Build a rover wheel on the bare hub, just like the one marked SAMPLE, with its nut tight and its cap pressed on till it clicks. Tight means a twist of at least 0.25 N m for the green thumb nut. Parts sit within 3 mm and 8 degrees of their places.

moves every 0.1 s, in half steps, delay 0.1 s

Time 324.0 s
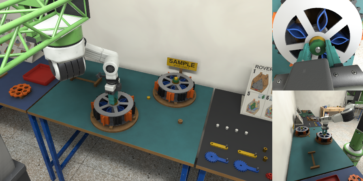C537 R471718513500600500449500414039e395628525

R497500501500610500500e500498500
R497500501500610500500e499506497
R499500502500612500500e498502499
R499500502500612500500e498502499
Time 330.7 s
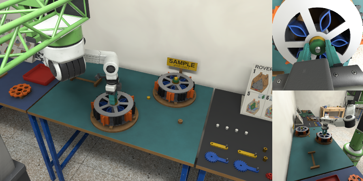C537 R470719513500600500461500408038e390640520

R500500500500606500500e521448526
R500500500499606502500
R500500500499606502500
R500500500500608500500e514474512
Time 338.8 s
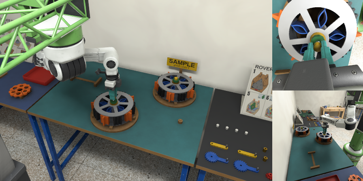C537 R471713513500600500470500404019e388649515

R500506500
hold
hold
hold
R500504500
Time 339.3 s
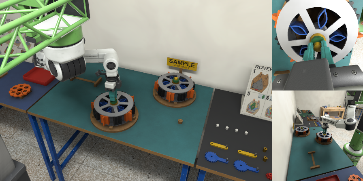C537 R470714513500600500470500404019e388649515

R500510500
R500512500
R500512500
hold
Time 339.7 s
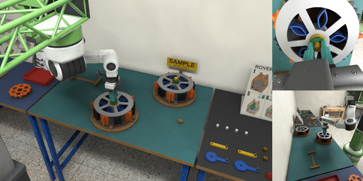C537 R470715513500600500470500404019e388650514

hold
R500504500
R500498500
R500496500
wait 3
R500498500500500500510
hold
hold
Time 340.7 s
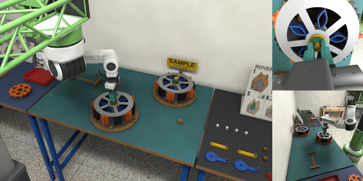C537 R470715513500600500470500404019e388650514

hold
hold
R500500500
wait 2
R500482500
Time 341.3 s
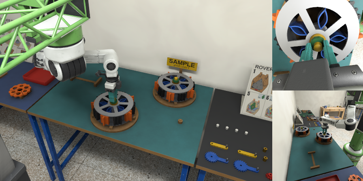C537 R470715513500600500470500404029e388650514

R499458497
R492428483
R484406463500500500530
R474394442e481448507
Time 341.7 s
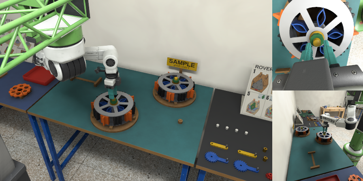C537 R469704511500600500471500404029e386644516

R468396429
R472418441
R482444462e494454508
R492472483e497464508
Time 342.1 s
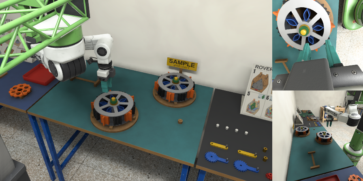C537 R464685499500600500471500404047e384634517

R497490493
hold
hold
hold
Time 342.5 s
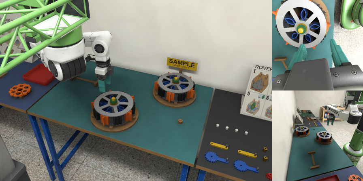C537 R463682498500600500471500404059e383632518

hold
hold
hold
hold
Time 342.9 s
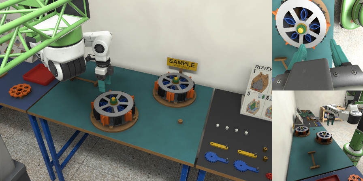C537 R463682498500600500471500404059e384632518

hold
hold
hold
hold
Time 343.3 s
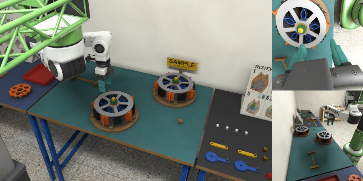C537 R463682498500600500471500404059e384632518

done
